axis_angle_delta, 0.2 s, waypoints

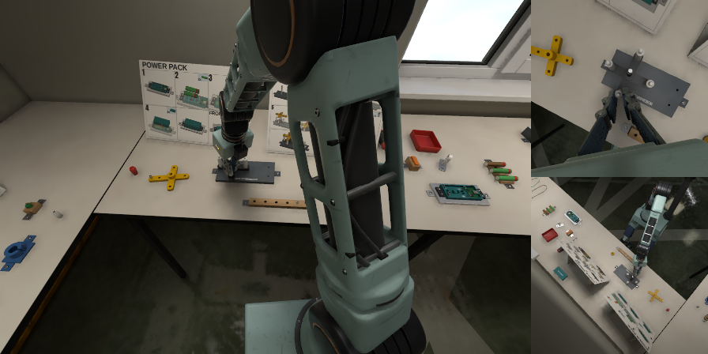R 513 213 882, 24 16 -96, 56 -83 0, 13. Base. Camera -3 130 1428, 65 -4 -76, -6 -100 0

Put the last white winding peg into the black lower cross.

position: 0.0 0.0 -0.3; rotation: -0.41 -0.45 -0.79 0.1; gripper: 0.0
base: 0.0 0.0 0.0
